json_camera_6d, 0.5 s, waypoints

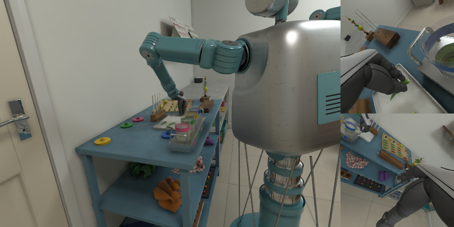R 670 -301 1026, 7 96 28, -76 -13 64, 96, tips 15 -12 123, 21 106 124, 4 106 125. L 73 -2 1132, 7 96 28, -56 27 -78, 5, tips 15 -35 126, 22 -54 127, 4 -55 126. Base. Camera 378, -7 -96 -28
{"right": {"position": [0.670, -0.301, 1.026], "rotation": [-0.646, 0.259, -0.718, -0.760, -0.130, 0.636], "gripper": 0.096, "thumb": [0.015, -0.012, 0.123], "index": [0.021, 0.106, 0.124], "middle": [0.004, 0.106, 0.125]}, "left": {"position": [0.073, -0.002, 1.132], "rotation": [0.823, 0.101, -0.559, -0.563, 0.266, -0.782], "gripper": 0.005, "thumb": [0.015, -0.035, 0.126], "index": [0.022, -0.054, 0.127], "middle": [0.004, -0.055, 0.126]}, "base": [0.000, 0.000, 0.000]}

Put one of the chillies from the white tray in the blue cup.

{"right": {"position": [0.670, -0.301, 1.026], "rotation": [-0.645, 0.260, -0.718, -0.760, -0.130, 0.636], "gripper": 0.096, "thumb": [0.015, -0.012, 0.123], "index": [0.021, 0.106, 0.124], "middle": [0.004, 0.106, 0.125]}, "left": {"position": [0.092, -0.070, 1.082], "rotation": [0.802, -0.250, -0.542, -0.469, 0.298, -0.831], "gripper": 0.000, "thumb": [0.015, -0.044, 0.124], "index": [0.021, -0.049, 0.125], "middle": [0.004, -0.052, 0.125]}, "base": [0.000, 0.000, 0.000]}
